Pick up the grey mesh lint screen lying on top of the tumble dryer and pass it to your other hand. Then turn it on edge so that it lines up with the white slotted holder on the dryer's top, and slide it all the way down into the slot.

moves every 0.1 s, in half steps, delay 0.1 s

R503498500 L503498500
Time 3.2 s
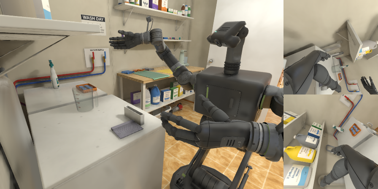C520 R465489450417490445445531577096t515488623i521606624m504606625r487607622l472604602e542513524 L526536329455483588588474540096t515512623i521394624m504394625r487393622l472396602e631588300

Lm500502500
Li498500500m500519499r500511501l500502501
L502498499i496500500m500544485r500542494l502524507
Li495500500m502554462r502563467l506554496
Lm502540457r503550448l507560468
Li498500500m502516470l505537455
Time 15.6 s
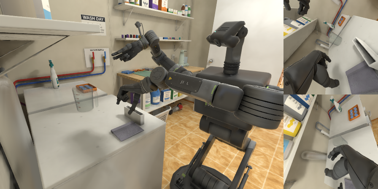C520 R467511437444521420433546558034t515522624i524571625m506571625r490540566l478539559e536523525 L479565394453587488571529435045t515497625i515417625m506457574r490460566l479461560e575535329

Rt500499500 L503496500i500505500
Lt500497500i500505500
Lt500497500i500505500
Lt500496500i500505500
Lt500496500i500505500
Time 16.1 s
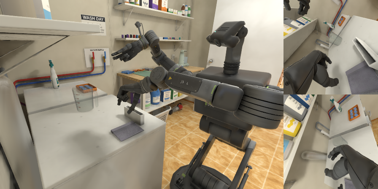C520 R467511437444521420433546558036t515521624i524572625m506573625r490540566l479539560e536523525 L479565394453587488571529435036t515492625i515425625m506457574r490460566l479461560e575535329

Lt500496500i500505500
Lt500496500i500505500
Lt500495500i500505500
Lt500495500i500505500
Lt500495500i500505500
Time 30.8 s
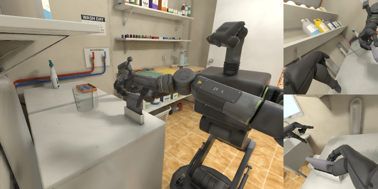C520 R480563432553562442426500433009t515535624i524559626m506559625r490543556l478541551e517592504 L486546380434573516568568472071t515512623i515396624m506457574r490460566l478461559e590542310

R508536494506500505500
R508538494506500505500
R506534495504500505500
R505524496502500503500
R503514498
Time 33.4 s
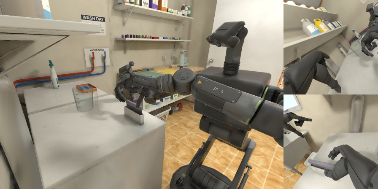C520 R480566433550567445426500433044t515517624i524577625m507577626r490541565l478539558e517591505 L486546380434573516568568472071t515512623i515396624m506457574r490460566l478461559e590542310

R486434554r500499501l501500501
R486442554
R490456543
R495470529
R499482516
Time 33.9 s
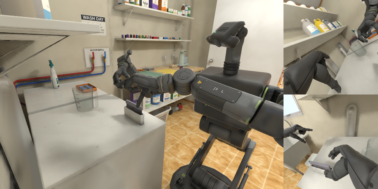C520 R476553445550567445426500433045t515517624i524577625m507577626r490540566l479539559e514582508 L486546380434573516568568472071t515512623i515396624m506457574r490460566l478461559e590542310

hold
hold
hold
hold
hold
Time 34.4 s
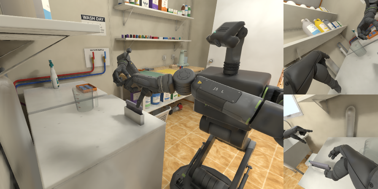C520 R476552446550567445426500433045t515517624i524577625m507577626r490540566l479539559e514581508 L486546380434573517568568472071t515512623i515396624m506457574r490460566l478461559e590542310

hold
hold
hold
hold
hold
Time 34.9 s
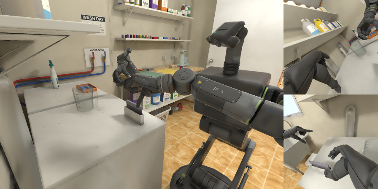C520 R476552446550567445426500433045t515517624i524577625m507577626r490540566l479539559e514581508 L486546380434573516568568472071t515512623i515396624m506457574r490460566l478461559e590542310

done
